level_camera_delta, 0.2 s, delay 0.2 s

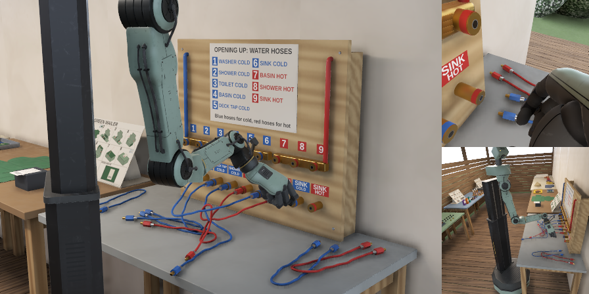R 192 547 1752, 24 89 40, 78 7 -62, 19, tips 22 30 129, 23 83 130, 8 52 89, -14 48 80. Base. Camera 683, 0 20 98, 100 1 0

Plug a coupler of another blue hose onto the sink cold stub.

R567555438501496492500t500500500i500500500m500500500r500500500 B500500500
